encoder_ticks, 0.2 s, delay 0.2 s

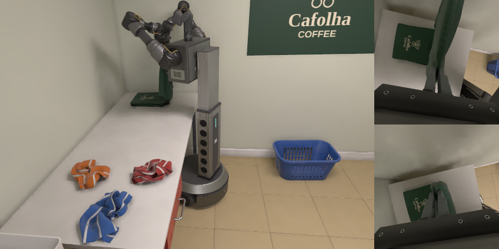R joints 142 20 -123 133 -70 21 76, 427 -248 1206, 18 -29 -94, -92 -40 -5, 7. L joints 130 2 -94 129 -56 9 -22, 343 -53 1206, 18 -30 -94, -92 -40 -4, 7. Torso joints 825. Base. Camera -955 1695 1723, 47 -75 -46, -86 -51 -4
3661,2281,645,3556,1250,2291,2913,7,3522,2075,983,3513,1414,2155,1793,7,825,0,0,2048

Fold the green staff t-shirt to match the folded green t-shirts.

3691,2290,662,3579,1245,2331,2921,7,3545,2076,1015,3528,1417,2179,1830,7,825,0,0,2048
